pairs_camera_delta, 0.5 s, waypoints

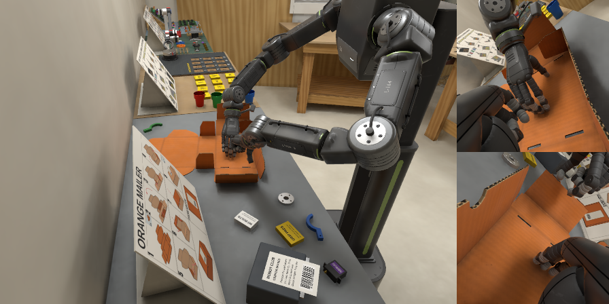R 22 -17 1169, -1 83 56, -9 56 -82, 81, tips 13 -10 103, 18 89 104, 4 91 105, -11 90 102, -24 88 86. L 55 13 1011, -5 76 65, 39 61 -69, 29, tips 13 -11 90, 13 -68 92, 5 -37 62, -8 -34 56, -18 -33 50. Base. Camera 1463, -1 -82 -57

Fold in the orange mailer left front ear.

R: position x=+1 y=+10 z=+6 rotation rx=+2.7 ry=+0.3 rz=-0.9 thumb thumb_x=+0 thumb_y=+0 thumb_z=+0 index index_x=+0 index_y=+0 index_z=+0 middle middle_x=-1 middle_y=+9 middle_z=+0 ring ring_x=+0 ring_y=+0 ring_z=+0 little little_x=+1 little_y=+0 little_z=+0 | L: position x=+33 y=-15 z=-25 rotation rx=+1.0 ry=-11.2 rz=-6.7 grip=+1 thumb thumb_x=-1 thumb_y=+0 thumb_z=+0 index index_x=+0 index_y=+0 index_z=+0 middle middle_x=+0 middle_y=+0 middle_z=+0 ring ring_x=+0 ring_y=+0 ring_z=+0 little little_x=+0 little_y=+0 little_z=+0 | base forward=+0 left=+0 turn_left=+0.0
